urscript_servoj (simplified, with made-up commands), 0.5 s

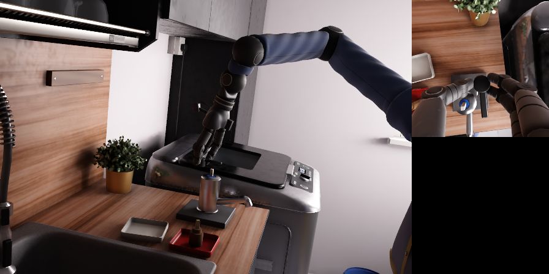R joints 128 48 -119 120 -75 5 -104, 729 -298 168, 29 -5 -96, -14 -99 1, 24, tips 0 -23 175, 15 23 177, -15 23 178. Torso joints 637. Camera 400 975 490, 24 -95 -19, -96 -26 11
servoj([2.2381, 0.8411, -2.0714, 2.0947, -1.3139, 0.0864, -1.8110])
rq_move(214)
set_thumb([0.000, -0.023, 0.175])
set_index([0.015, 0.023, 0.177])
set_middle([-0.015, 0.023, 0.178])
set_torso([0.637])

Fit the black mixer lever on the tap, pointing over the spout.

servoj([2.3151, 0.7765, -2.0907, 2.2031, -1.2956, 0.1563, -1.6510])
rq_move(239)
set_thumb([0.000, 0.006, 0.162])
set_index([0.015, -0.001, 0.168])
set_middle([-0.015, -0.001, 0.168])
